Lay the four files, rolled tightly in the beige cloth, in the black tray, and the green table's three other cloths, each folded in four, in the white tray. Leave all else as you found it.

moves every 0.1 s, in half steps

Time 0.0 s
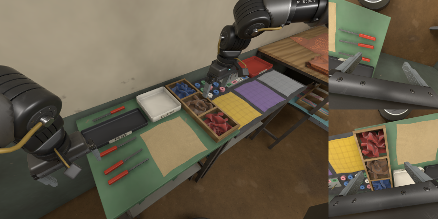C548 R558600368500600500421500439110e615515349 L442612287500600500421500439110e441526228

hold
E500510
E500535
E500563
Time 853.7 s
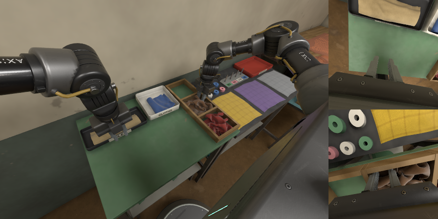C548 R561652409500600500554500416026e610552389 L466616319509599506583489554027e428521268

R496474502500498500492
R495478504
R497492505500500500488
R496498507
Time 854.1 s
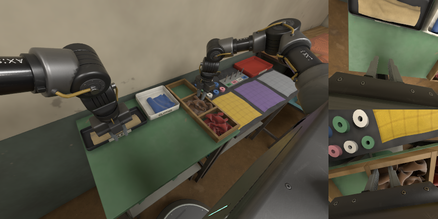C548 R560648410500600500555500417026e610550389 L467616319509599506583489554027e428521268

R495502504500500500487
R496508502
R500514500
R500518500
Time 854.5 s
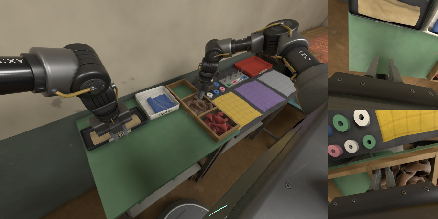C548 R559650411500600500555500417013e609551389 L466616319509599506583489554027e428521268

R503518499500500500503
R501512498
R501504498500500500506
R502500497
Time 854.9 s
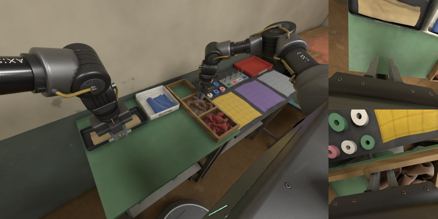C548 R560652411500600500555500417018e609553390 L467616319509599506583489554027e428521268

R502500497500500500503
R502500497
R502500497500500500503
R502500497
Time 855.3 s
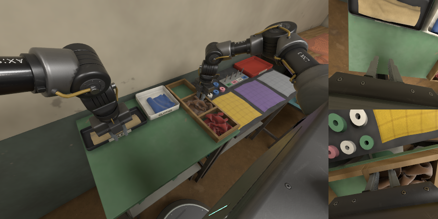C548 R560652410500600500555500417024e609553390 L466616319509599506583489554027e428521268

R502500497
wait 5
R500502500
R500504500
hold
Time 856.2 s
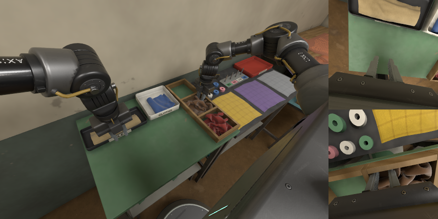C548 R560653410500600500555500417024e610553390 L467615319509599506583489554027e428521268

R501504498
R501506498
hold
R501506498500500500496
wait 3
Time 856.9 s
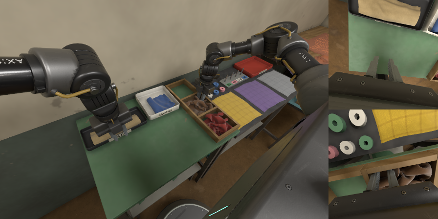C548 R560653410500600500555500417020e610553390 L467616319509599506583489554027e428521269

hold
hold
R500506500498500499496
hold
R502504501500500500500
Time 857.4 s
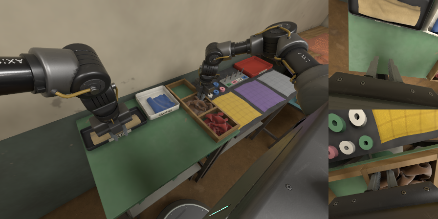C548 R560653410500600500555500417017e609553390 L467616319509599506583489554027e428521269

R502506501
R500506500500500500495
hold
hold
hold
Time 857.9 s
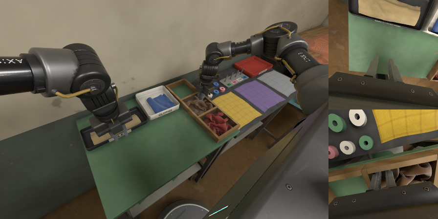C548 R560653410500600500555500417012e610553390 L467615319509599506583489554027e428521268

R500506500500500500497
R501506498500500500497
hold
hold
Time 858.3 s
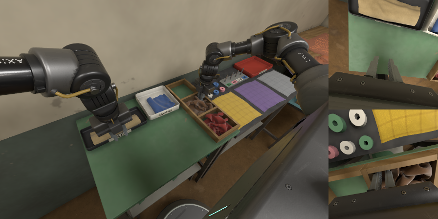C548 R560653410500600500555500417010e610553390 L467616319509599506583489554027e428521268

R502506501500500500495
R502506501500500500495
hold
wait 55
R500498500
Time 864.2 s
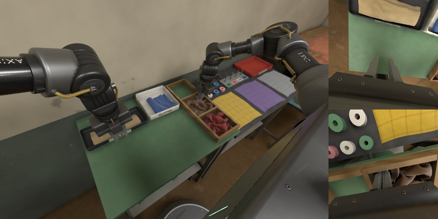C548 R560652410500600501555501417001e610553390 L466616319509599506583489554027e428521268

R501496498498500499500
R501488498
R499480497
R498474496
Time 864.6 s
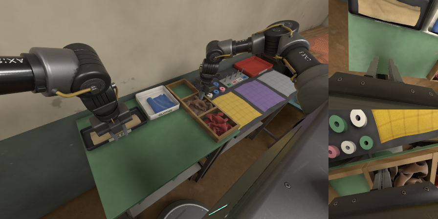C548 R560650409500600500555500417000e610552389 L467616319509599506583489554027e428521268

R497482498
R500494500
hold
R500496500500500500514
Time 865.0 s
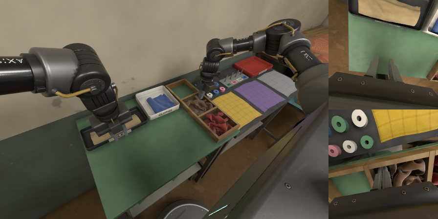C548 R560648409500600500555500417000e611551389 L466616319509599506583489554027e428521268

R498482499
R498468496500500500526
R496462495
R498466496
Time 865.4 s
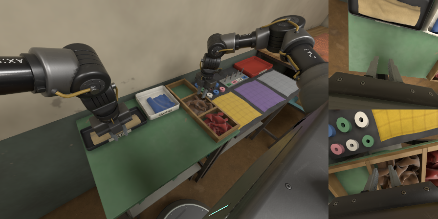C548 R560643409500600500555500417028e611548389 L467616319509599506583489554027e428521268

R498480499
hold
hold
hold
R501500498
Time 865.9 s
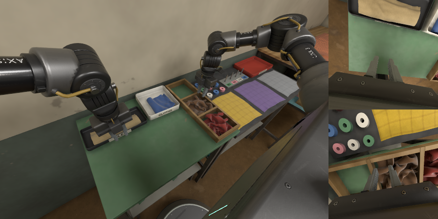C548 R560640409500600500555500417028e611546389 L467616319509599506583489554027e428521268

hold
hold
hold
R500500500500496500500
R500500500500492500500
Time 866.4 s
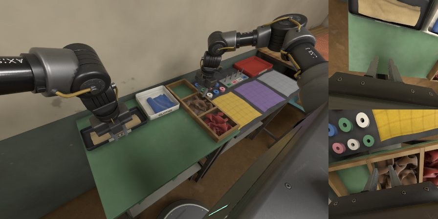C548 R560640408500600500557500418028e612546389 L467616319509599506583489554027e428521268

R498500499500488500500
R498498499502484501500
R497498501502480501500
R499500502500478500500
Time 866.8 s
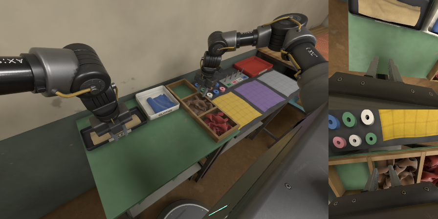C548 R559640408500600500567500425028e612546389 L467616319509599506583489554027e428521268

R498500499500474500500
R498500499500472500500
R497500501500470500500
R497500501500468500500
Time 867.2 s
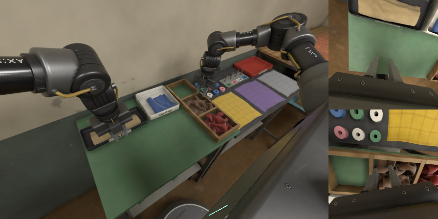C548 R559640409500600500581500441028e611546389 L467616319509599506583489554027e428521268

R496500500500464500500e491488499
R496498500500462500500
R497498498500462500500
R497500498500464500500
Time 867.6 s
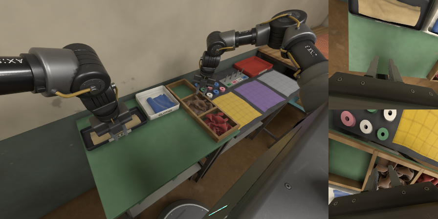C548 R558640408500600500594500465028e610544389 L466616319509599506583489554027e428521268

R497500501500462500500
R497500501500460500500
R496500500500460500500
R494500498500462500500e494506501
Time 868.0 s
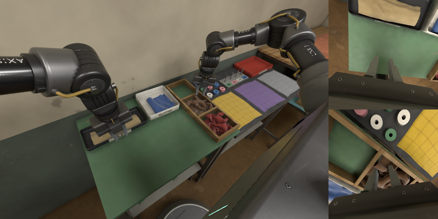C548 R557640408500600500600500493028e608543389 L467616319509599506583489554027e428521268

R494500498500462500500
R496500500500462500500
R496498500500464500500
R496498500500466500500
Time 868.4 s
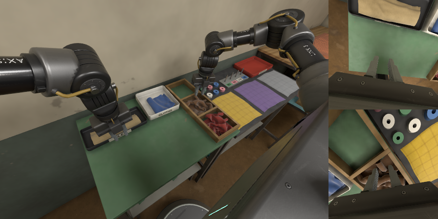C548 R556640408500600500598500521028e607543389 L467616319509599506583489554027e428521269

R494500501500466500500
R494500501499470502500
R496500500499472502500
R496500500500474500500
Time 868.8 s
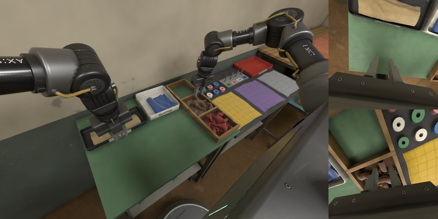C548 R555640408499600500591501542028e606543389 L466616319509599506583489554027e428521269

R494502498500476500500
R493510500500480500500
R493520500500484500500e493518503
R494516501500490500500
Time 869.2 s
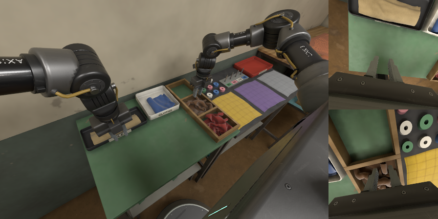C548 R554643408500600500584501554028e605544389 L466616319509599506583489554027e428521268

hold
R500500500
hold
hold
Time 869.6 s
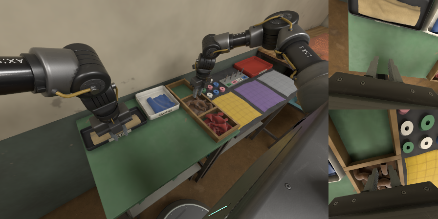C548 R554643409500600500584500555028e604545389 L467616319509599506583489554027e428521268

hold
R500508500
R500516500
R503526499
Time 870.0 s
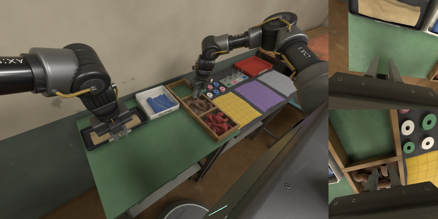C548 R554645409500600500584500555028e604546389 L467616319509599506583489554027e428521268

R503530499501498498500
R503528499
R500520500
R501512498
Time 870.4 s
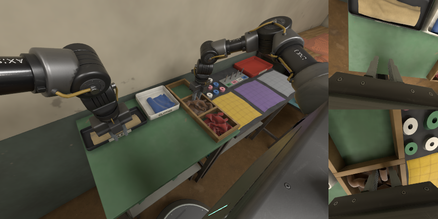C548 R554651409501600500583500555028e603549390 L466616319509599506583489555027e428521268

R500504500502500501500
hold
hold
R501498498500500500493
hold
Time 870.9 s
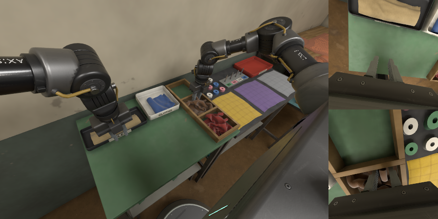C548 R554651409500600501583500555028e603550390 L467616319509599506583489554027e428521268

hold
R500500500
R500500500500500500491
R500500500500500500493
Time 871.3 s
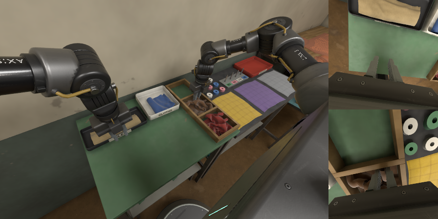C548 R554651409500600501583500555012e603550390 L467616319509599506583489554027e428521268

hold
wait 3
R500500500500500500494
hold
R498500499500500500494
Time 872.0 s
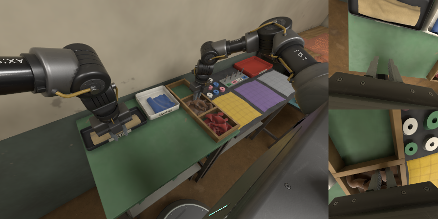C548 R554651409500600501583500555012e603550390 L467616319509599506583489554027e428521268

hold
R500500500500500500495
R500500500500500500495
R500500500500500500495
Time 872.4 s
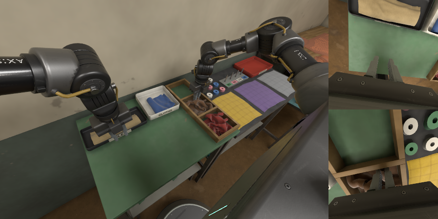C548 R554651409500600501583499555009e603550390 L467616319509599506583489554027e428521268

hold
hold
R501498498
hold
hold
R500500500
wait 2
R500494500
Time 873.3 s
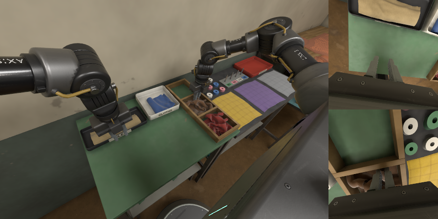C548 R554651409500600501583499555009e603550390 L466616319509599506583489554027e428521268

R500488500
R499480497499500502500
R500474496
R500464496
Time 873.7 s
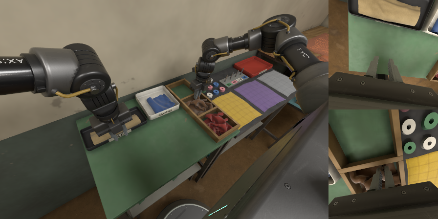C548 R554646408500600500583500555009e605548389 L467616319509599506583489554027e428521268

R499456494502500501500
R496444491503500502500
R498438489507500504500
R496446491506500506500
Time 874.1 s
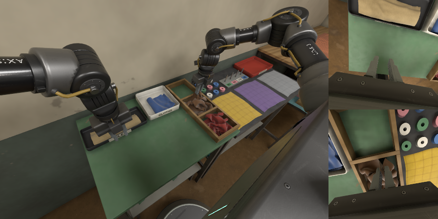C548 R554635406497600504583500555009e609542388 L466616319509599506583489554027e428521268

R498458492504500505500
R499478494
R498494499
hold
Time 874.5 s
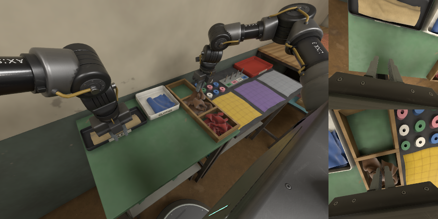C548 R553631406495600505583501555009e611539387 L467616319509599506583489555027e428521268

hold
hold
hold
hold
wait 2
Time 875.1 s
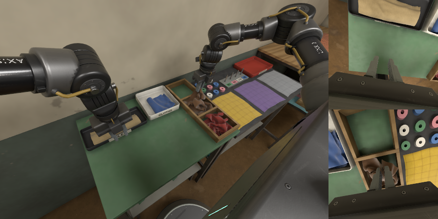C548 R553631406495600505583501555009e611539387 L467616319509599506583489554027e428521268

R499484497502500501500
R498468492505500503500e512476493
R495444485508500505500
R494426480510500506500
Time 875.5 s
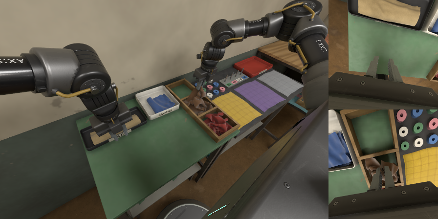C548 R553624404493599509583501555009e613535386 L467616319509599506583489554027e428521268

R493412477512500508500
R493408474511500509500
R489412472511500509500
R488418471512500508500e513442475
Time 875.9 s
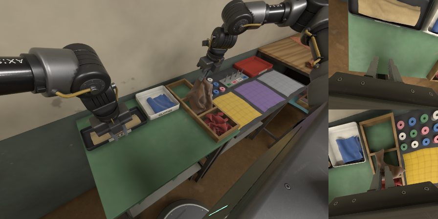C548 R551606399487598517583502555009e619526382 L467616319509599506583489554027e428521268

R487422468510500506500e509432470 L495500497
R487426465509500508500e507440471 L487500491501500498500
R484426461509500508500 L481500485504500498500
R482426458509500508500e501448469 L476500482505500496500
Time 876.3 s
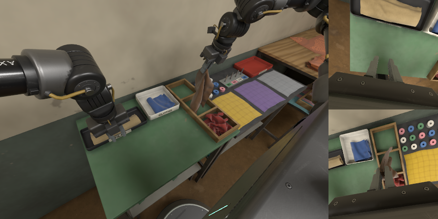C548 R548590392481595525583502555009e621513377 L464616318510599507583488554027e426521266

R480430454510500506500e494436461 L470498481506500494500
R476434452508500505500e490438460 L466498478504500493500
R472442451507500504500 L466500476504500493500
R471454453506500506500 L466500478506500494500
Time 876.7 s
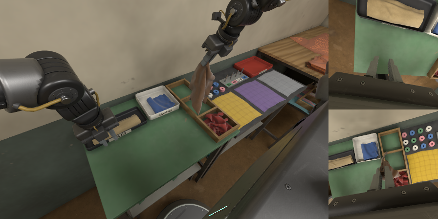C548 R543576382477592531583502555009e618501369 L458615313514598510582483554027e419523256

R468470453 L470500481506500494500
R464482453 L471500482504500493500
R459488450502500501500 L473502483504500493500
R453490447e442466475 L471502482505500492500
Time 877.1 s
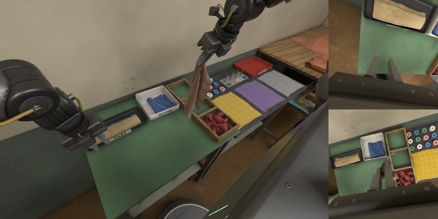C548 R536571372475591533583503555009e610495365 L451616309519597514582477553027e414526247

R447490442e436464471 L471502479507500493500
R443492440e431468470 L471502479507498493500
R442494439 L472502480505500492500
R441494441 L475502484505500492500
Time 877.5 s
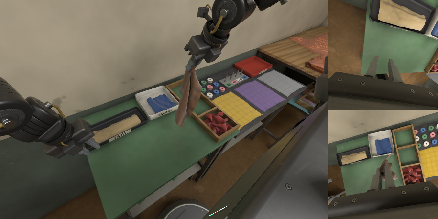C548 R524569359475591534583502555009e595488359 L445616305524595519580469552027e410529236

R441496443502498501500 L476504485507500493500
R443498447 L478504486506500494500
R447498449 L483502489503500495500
R449498453499500502500e444488462 L488500492503500495500
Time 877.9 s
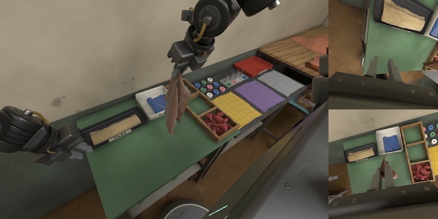C548 R511568348475591534583502556009e580485352 L441617302529593522578464551027e407532229

R450500456 L490502494
R448502455 L492502495502500497500
R446506454 L492502495502500497500
R445508456 L492502495502500497500
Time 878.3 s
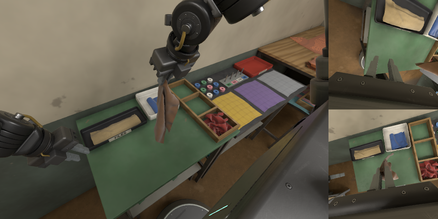C548 R500569339475591534583503556009e568484344 L439617301532592524577461550027e406534225

R447508457 L493502496502500497500
R452508460 L495502497
R459508464 L497502498503500499500
R466506471 L497502498
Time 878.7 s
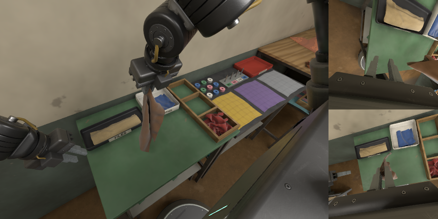C548 R490571330475591534583503556009e556485337 L437618300533591525577459549027e406535223

R475504479e478502474 L497502498501500498500
R484502488
R494502494
hold
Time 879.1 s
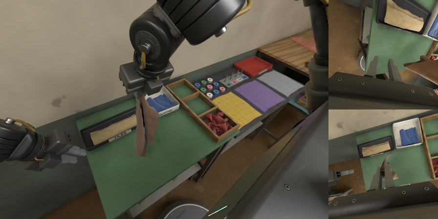C548 R486572327474591534583503556009e553486333 L437618300534591526576458549027e406536222

R502500501
hold
hold
hold
